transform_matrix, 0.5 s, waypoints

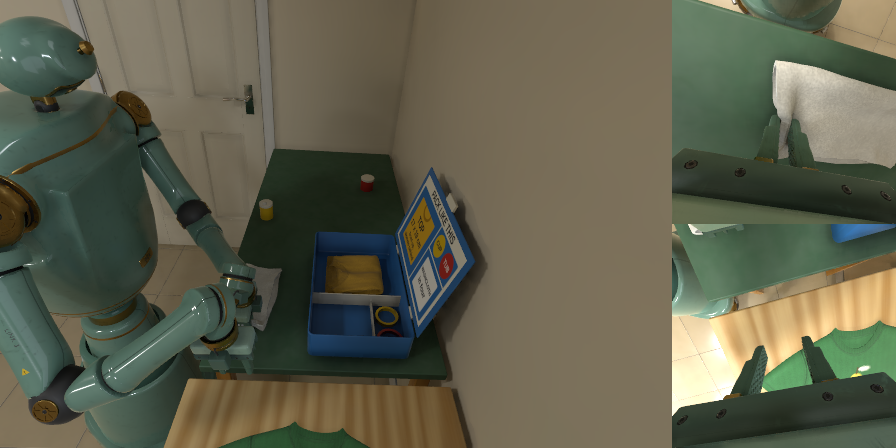R 439 -262 905, 9 9 -99, 100 -1 9, 45. L 406 -45 776, 0 17 -99, 1 99 17, 12. Base. Camera 617 -678 1597, 2 80 -59, 100 2 5
right matrix: 0.005 0.996 0.093 0.439 0.996 -0.013 0.087 -0.262 0.088 0.093 -0.992 0.905; gripper: 0.045
left matrix: -1.000 0.007 -0.003 0.406 0.006 0.986 0.166 -0.045 0.004 0.166 -0.986 0.776; gripper: 0.012
base: 0.000 0.000 0.000

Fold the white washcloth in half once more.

right matrix: 0.005 0.996 0.093 0.439 0.996 -0.013 0.087 -0.262 0.088 0.092 -0.992 0.905
left matrix: -1.000 0.008 -0.010 0.406 0.006 0.985 0.172 -0.040 0.011 0.172 -0.985 0.774; gripper: 0.008
